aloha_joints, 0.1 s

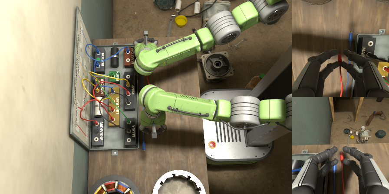R joints -20 1 55 31 93 126 -28, 521 -216 57, 1 -71 -71, -100 -1 -1, 12, tips 18 -14 147, 18 14 147, -18 14 146, -18 -14 146. L joints -9 -14 68 50 123 133 -42, 501 170 80, 1 14 -99, 100 0 1, 12, tips 18 14 147, 18 -14 147, -18 -9 147, -18 8 147. Torso joints 756. Base. Camera 513 462 1274, 1 -33 -94, -100 2 -2
[-0.149, -0.237, 1.180, 0.880, 2.147, 2.317, -0.735, 0.10, 0.018, 0.014, 0.147, 0.018, -0.014, 0.147, -0.018, -0.009, 0.147, -0.018, 0.008, 0.147, -0.348, 0.015, 0.964, 0.533, 1.620, 2.198, -0.482, 0.10, 0.018, -0.014, 0.147, 0.018, 0.014, 0.147, -0.018, 0.014, 0.146, -0.018, -0.014, 0.146, 0.756, 0.000, 0.000, 0.000]

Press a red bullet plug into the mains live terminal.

[-0.148, -0.236, 1.180, 0.879, 2.148, 2.317, -0.735, 0.10, 0.018, 0.014, 0.147, 0.018, -0.014, 0.147, -0.018, 0.000, 0.143, -0.018, -0.002, 0.143, -0.348, 0.016, 0.952, 0.535, 1.626, 2.189, -0.472, 0.10, 0.018, -0.014, 0.147, 0.018, 0.014, 0.147, -0.018, 0.014, 0.146, -0.018, -0.014, 0.146, 0.756, 0.000, 0.000, 0.000]
